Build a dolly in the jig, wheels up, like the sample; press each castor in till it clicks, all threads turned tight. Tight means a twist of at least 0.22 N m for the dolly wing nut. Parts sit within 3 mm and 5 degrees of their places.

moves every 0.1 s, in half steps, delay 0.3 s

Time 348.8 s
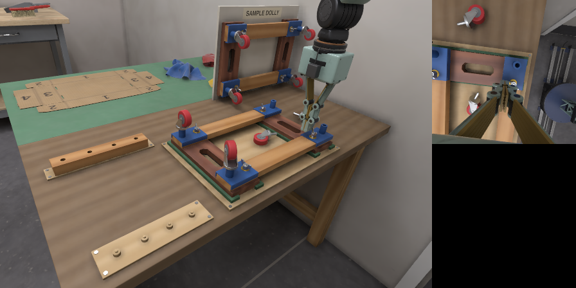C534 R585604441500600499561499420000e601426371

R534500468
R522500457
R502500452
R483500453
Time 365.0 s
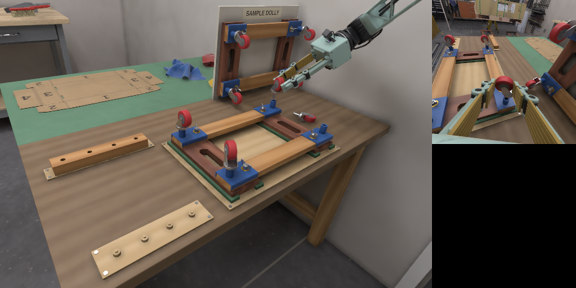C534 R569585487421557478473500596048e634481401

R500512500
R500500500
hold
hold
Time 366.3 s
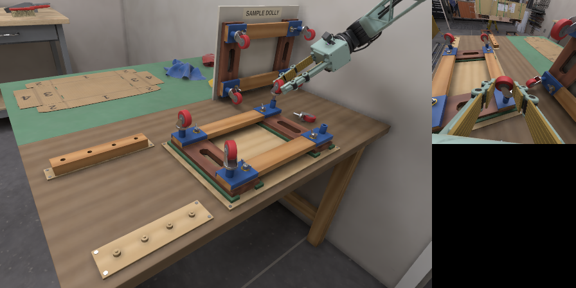C534 R570587487421557478474500596048e634482402

hold
R498504499
hold
R497506501
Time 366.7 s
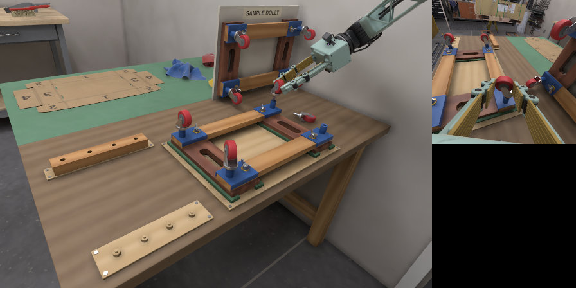C534 R570587487420557478474500596048e635483402

hold
R496506503
R499506502
R501506503
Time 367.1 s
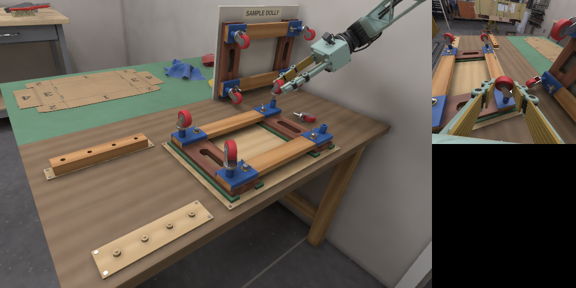C534 R570587487421557478473500596048e634483402

hold
R500506500
R501504498
hold
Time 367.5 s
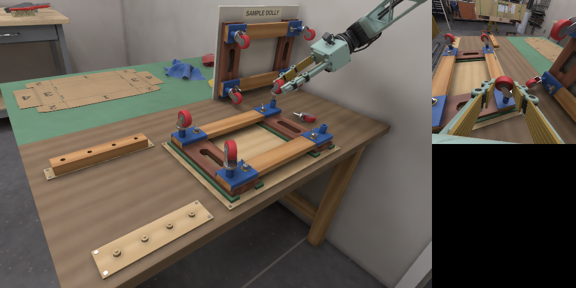C534 R570587487420556478473500596048e635484402

R501506498
R500506496
R499506497
R497506496
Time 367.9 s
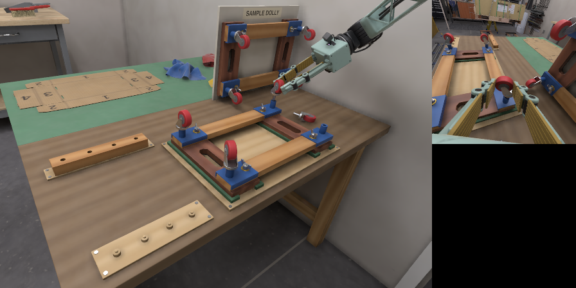C534 R570587487420556479474499596048e635482402

R496504498
R494506499
hold
R495506502
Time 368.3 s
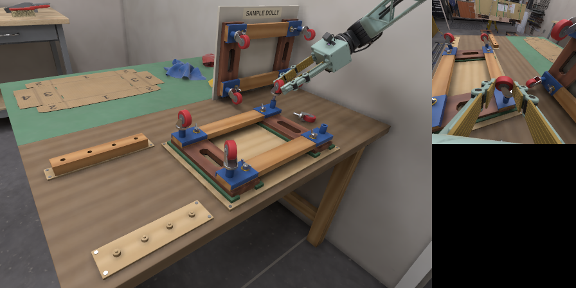C534 R570587487421557479474499596048e635482401

R496506503
R497506505
R497506505
R499506506
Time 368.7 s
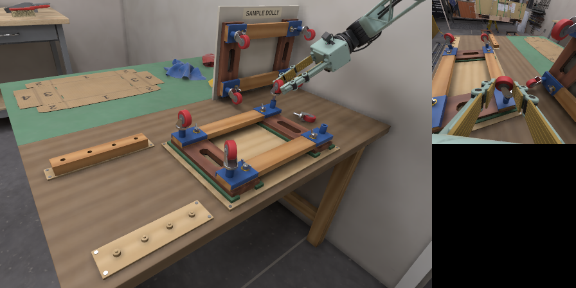C534 R569587487421557478473500596048e634482402

R501506507
hold
R502504505
R504504502
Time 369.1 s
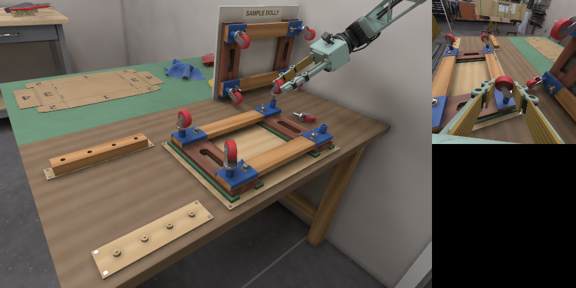C534 R569587487421556477473501596048e634485402

R504504500
R505504498
R505504498
R503504495
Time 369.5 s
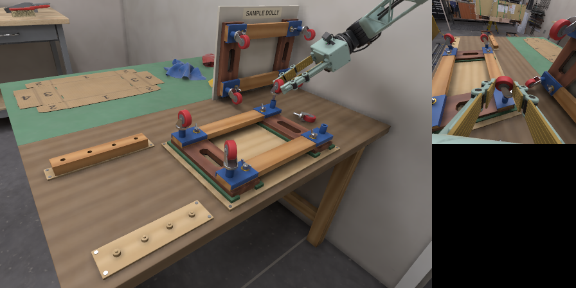C534 R570587488420556478474500596048e635484402

R501504494
R499506493
R496506494
hold
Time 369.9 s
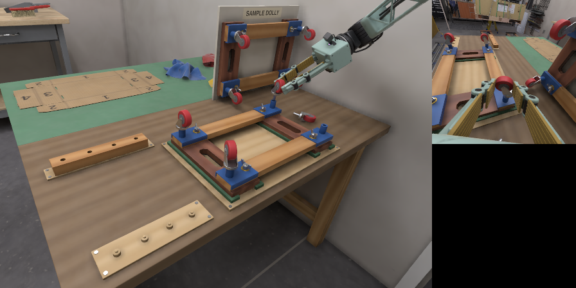C534 R570587487420557479474499597048e635483402

R496506496
hold
R498506499498500499500
R500506500498502499500
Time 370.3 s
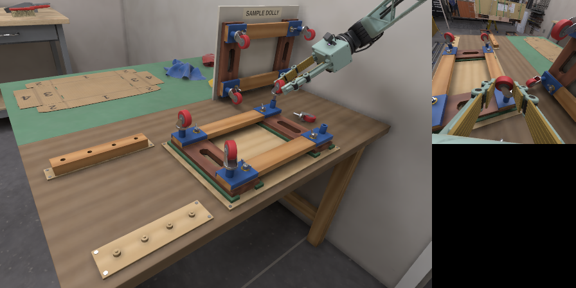C534 R570588486421557479474499597048e635481401

hold
hold
R498506499
R496504498
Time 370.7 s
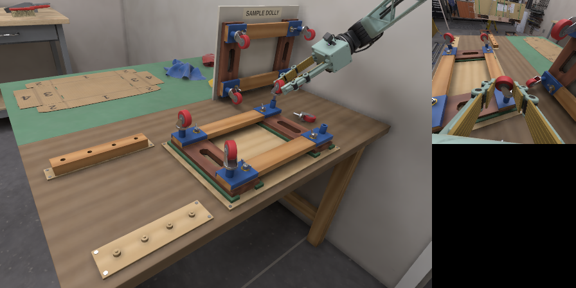C534 R570588486420557480475499597048e635481401

R494506499
R494506499
R495504497
R494506499
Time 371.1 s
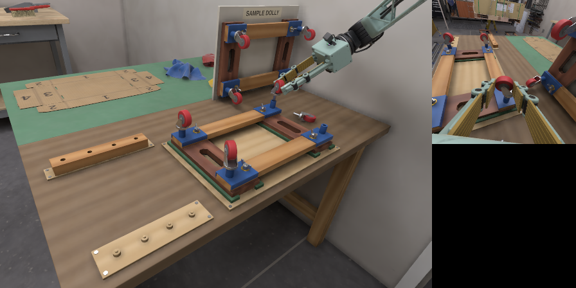C534 R570588486420557480475499597048e635480401

R495504502
R499504502
R500506500
R501506498
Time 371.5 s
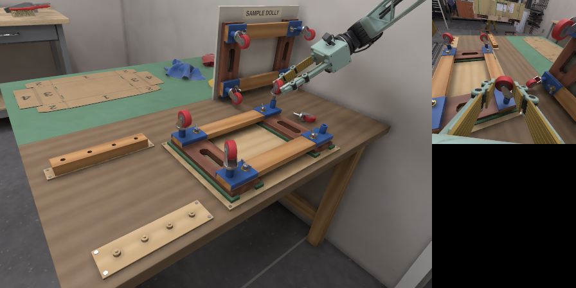C534 R569588486420557479475500597048e634481401

hold
R500504500
hold
hold
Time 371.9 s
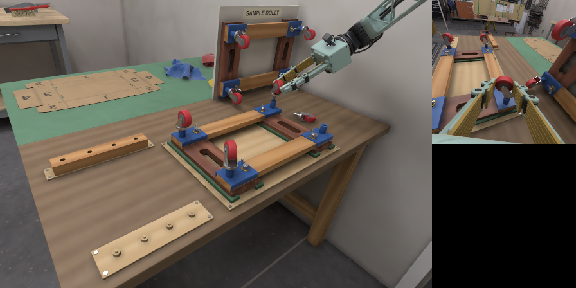C534 R569588486420556480475499597048e635480401

hold
R501506503
R499506506
R497504505
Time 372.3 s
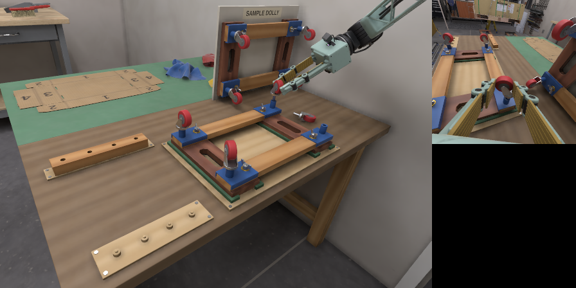C534 R569588486420557480475499597048e634480401

R497506505
R497506505
R499506506
hold
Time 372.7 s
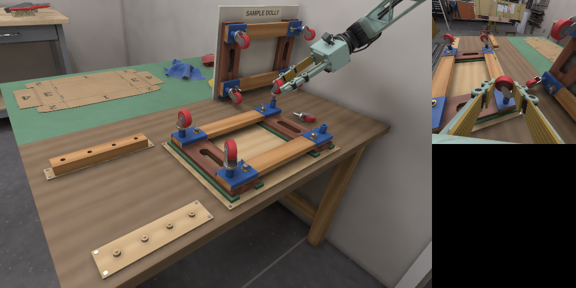C534 R569588487420557479474500597048e634482402

R498506504
R500506504
hold
R501506503
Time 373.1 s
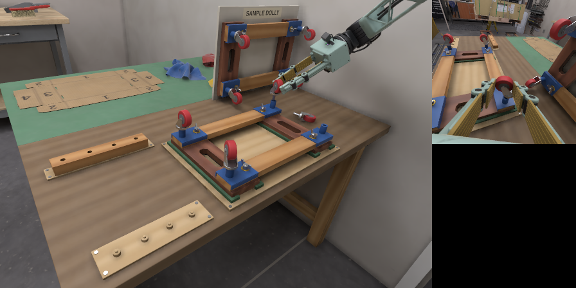C534 R569588487420556479474500597048e634483402

R503506504
R504506502
R506506501
hold
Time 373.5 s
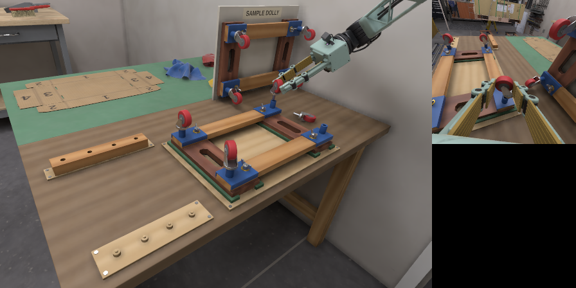C534 R569588488420556479474500597048e634484402

R504504502
hold
R500504500
R498506499501500498500
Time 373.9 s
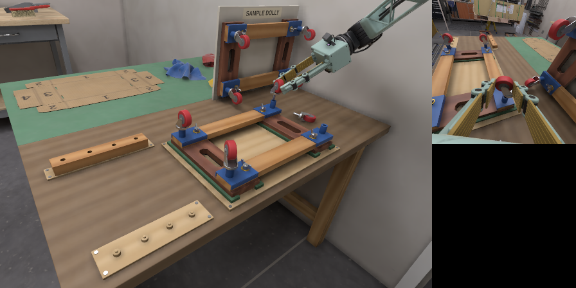C534 R570588488420556479475500597048e635483402

R498506499501498498500
R500508500
R501506498498498499500
hold
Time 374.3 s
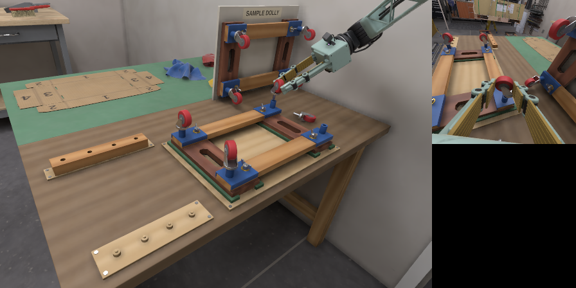C534 R570588488420557479474499597048e635483402

R502506496
hold
R501506498
R500506500499500497500
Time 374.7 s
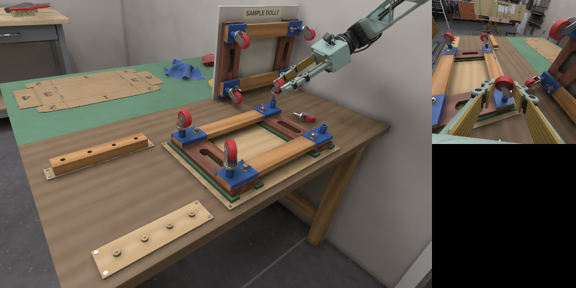C534 R570588488420556479473499596048e635484402

hold
hold
hold
R502506496
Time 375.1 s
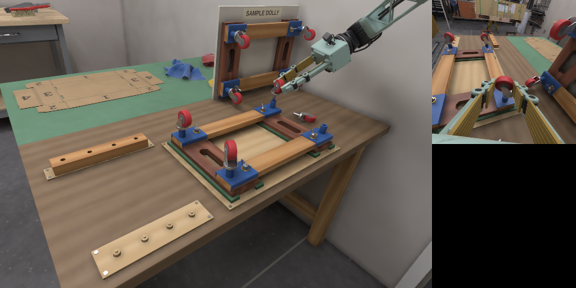C534 R570588488420556479474499596048e635483402

R503506495
R504506493
R501504498497500496500
R498506504
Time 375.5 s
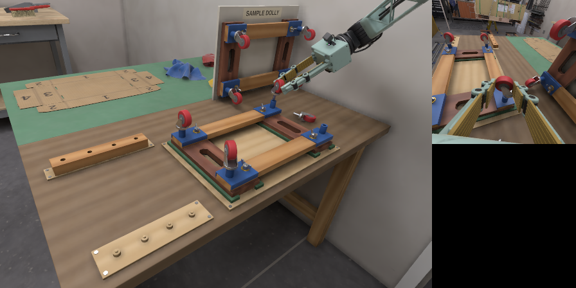C534 R570588487420556479474498597048e635483402

R499506502498502499500
hold
R498506499500500500500
R498506499499496497500
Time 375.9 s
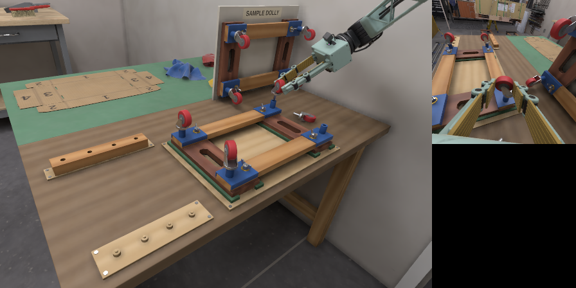C534 R571588487421557478474500597048e635483402

R497506496
R496506494
R497504492
R497506492
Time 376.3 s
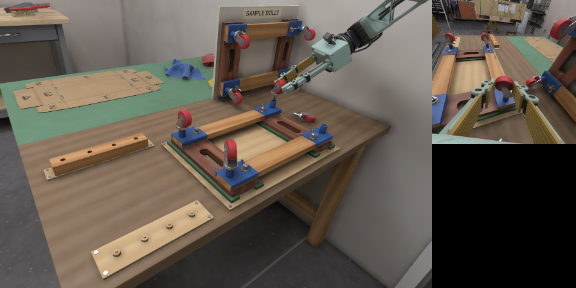C534 R571588487421557478473499596048e635483402

hold
R496506496
hold
hold
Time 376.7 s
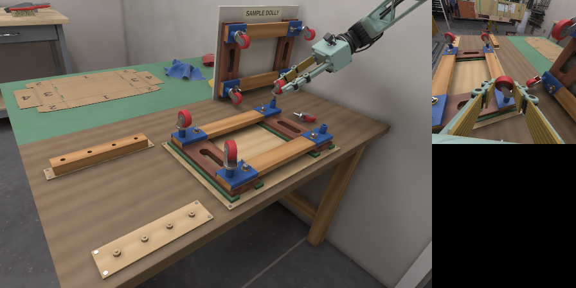C534 R570588486421557479474499596048e635481401

R497506496
R495506497
hold
R496504498
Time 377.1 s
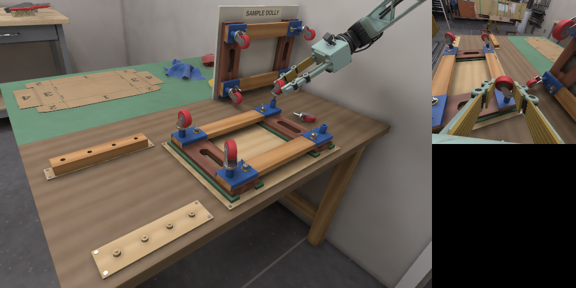C534 R570588486421557479473499596048e635481401

R498504499
R501506498
hold
R500500500
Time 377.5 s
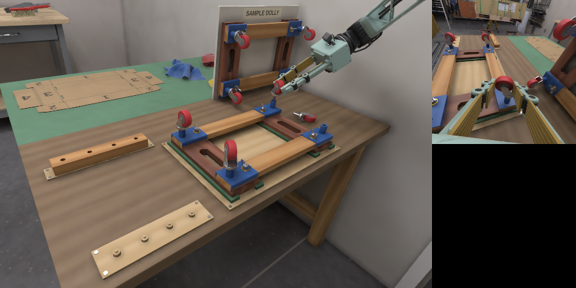C534 R569588486421557478473500596048e634481401

R500504500
R500506500
R502508501
R502508501
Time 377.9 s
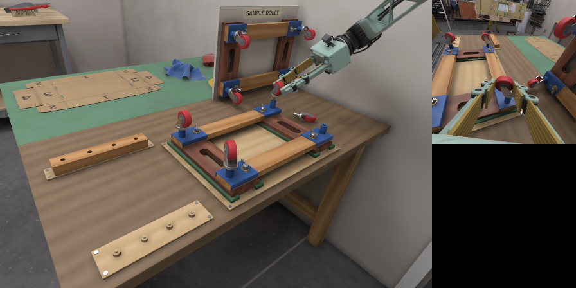C534 R569589485421557478473500596048e634482402

R500508500
R500508500
R500508500
R500510500
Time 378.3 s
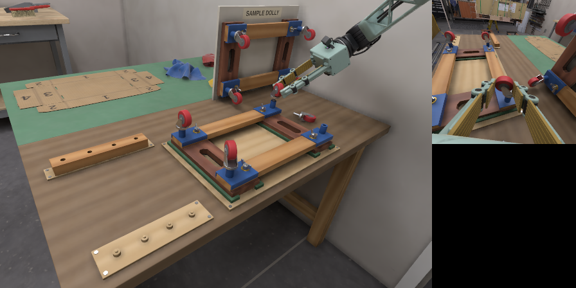C534 R570591486421557478473500596048e634483402

R500512500
hold
R498510499499500497500
R498510499498500499500
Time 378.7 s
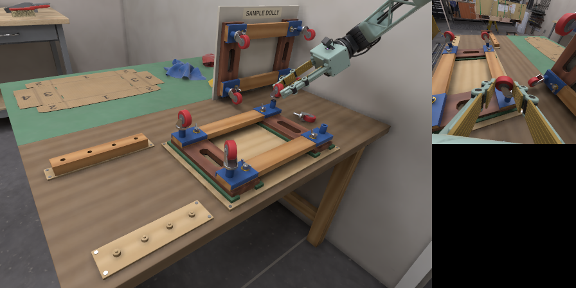C534 R570591486420556478473500596048e635484402

hold
R498508499498500499500
R498506499500500500500
R500500500
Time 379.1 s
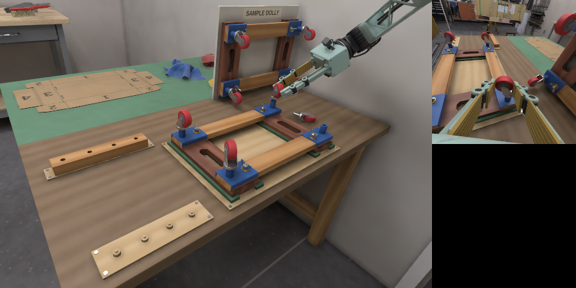C534 R570591486420555478474500596048e635485402

hold
hold
hold
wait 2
R500504500
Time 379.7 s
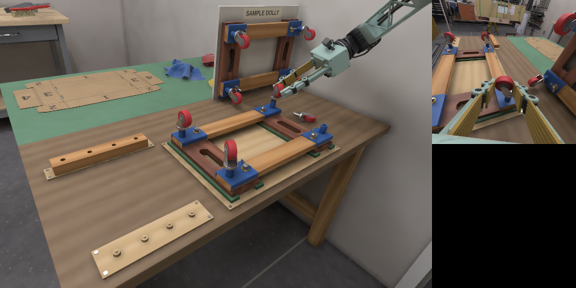C534 R570591486420555478474501597048e635485402

R500508500
R500512500
R500500500
hold
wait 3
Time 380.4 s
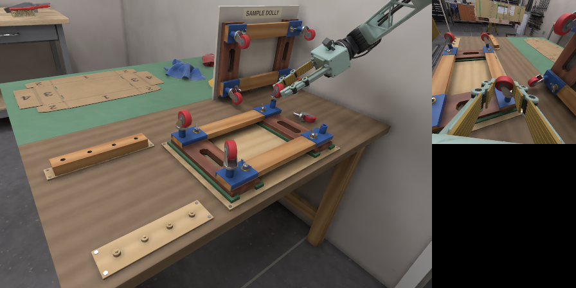C534 R570591486419555478474501597048e635485402

hold
R500506500
R500510500
R500516500
R500522500
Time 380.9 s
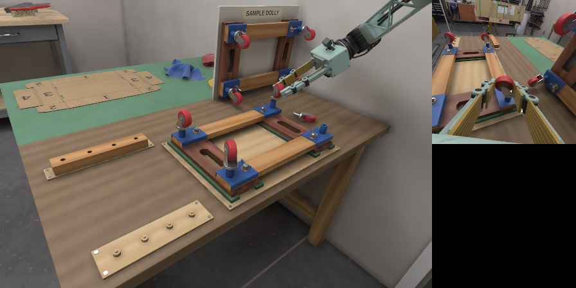C534 R570591486419555478474501597048e635485402

R500526500
R498532499
hold
hold
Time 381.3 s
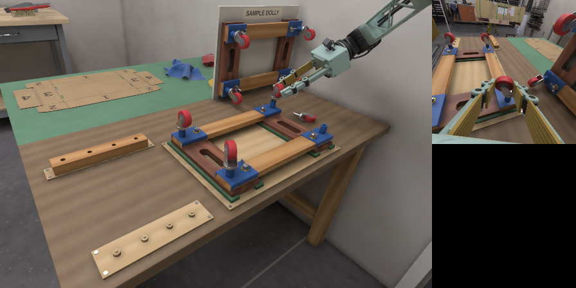C534 R570591486419554478474501597048e635486403

hold
R498534499
R498538499
hold
hold
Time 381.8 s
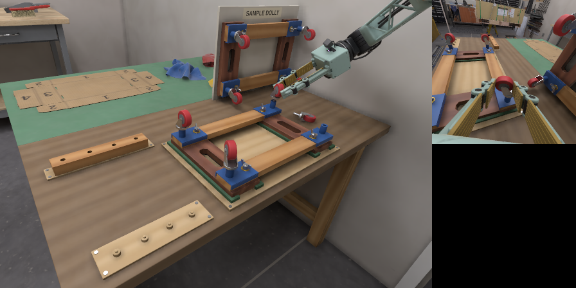C534 R570591486418553478474500596048e636488403

hold
R494542499
R494546499
hold
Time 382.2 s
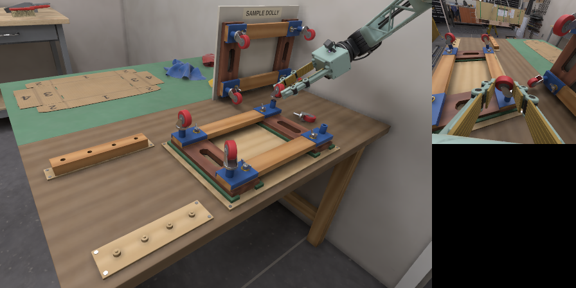C534 R570592486418553478474499596048e636488403

hold
hold
R505516494
hold
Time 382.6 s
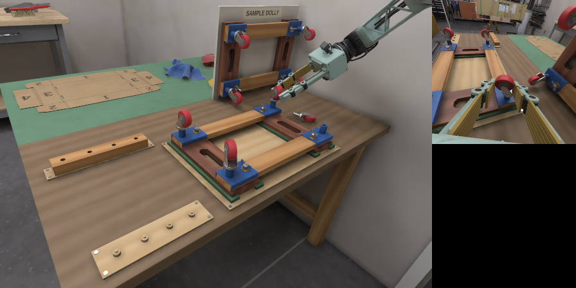C534 R569595486420555478473500596048e635489403

hold
R507508495
R507500495
R507496495
hold
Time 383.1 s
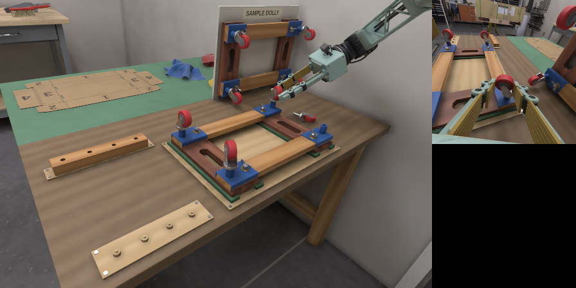C534 R569595486419554478473500596048e635490403

R507494495
hold
hold
R507498495
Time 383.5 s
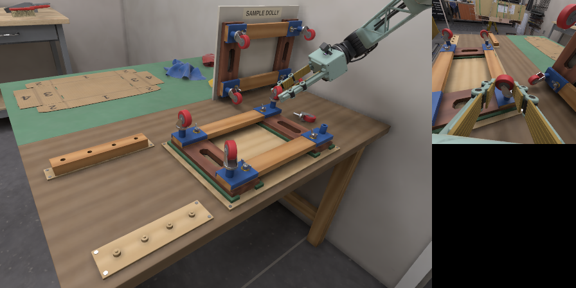C534 R569595486420555478474500596048e635489403

R507500495500500500522
hold
hold
hold
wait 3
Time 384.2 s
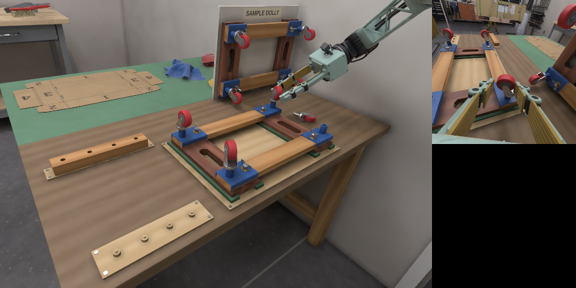C534 R570595486420555478474500596064e635488403

hold
hold
R500478500
R502452501
R510434498500504500500
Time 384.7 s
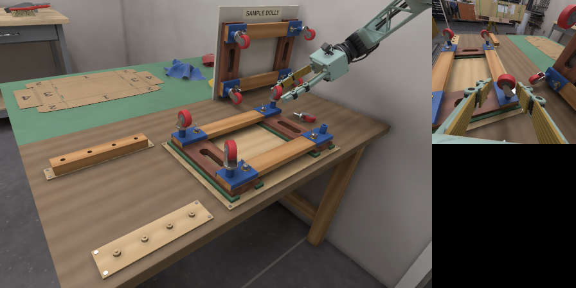C534 R570595486420555478474500596070e635488403

R525440499498510499500
R558476496497524501500
R589520498496538503500
R606550498494544504500
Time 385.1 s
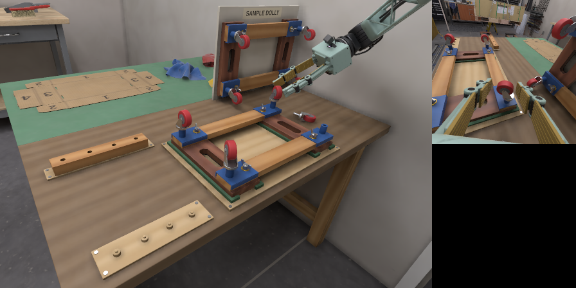C534 R571587486419555479475500597070e636481401

R606562498494544504503
R604566494496544503500
R604566494497544501504
R601562495496542500500
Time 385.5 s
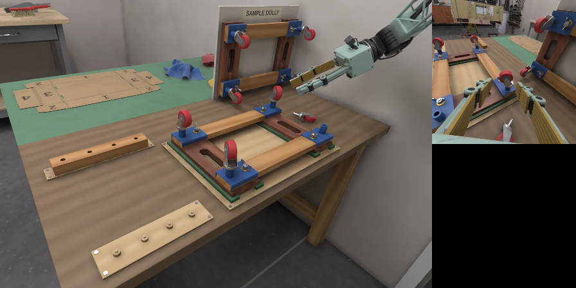C534 R590590485415552502505503600070e653467395

R593560498496538500500
R572546498498530499500
R550532498498520499500
R523516498499510497500
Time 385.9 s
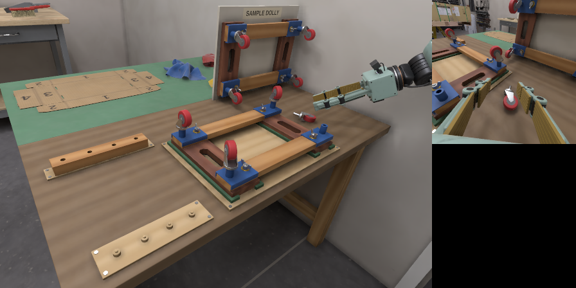C534 R613604484418550529537507593074e668467392

hold
R498500499
hold
R496502503498500499500
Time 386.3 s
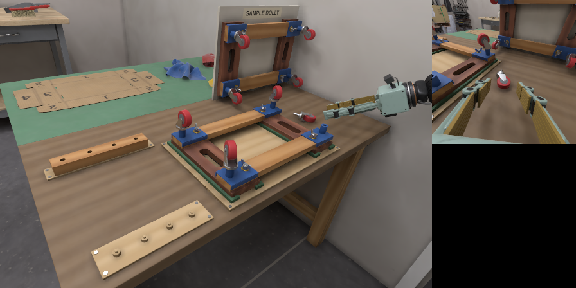C534 R622610484422549539548507587074e671467391

R479512510
R460524518498500499500
R446534527
R445534528
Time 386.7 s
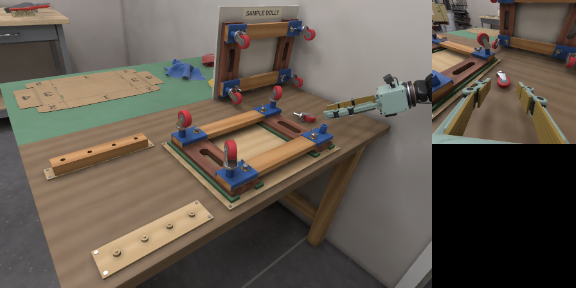C534 R621610484423550539549507587074e670468392

R456528520
R470518514
R487506507
hold
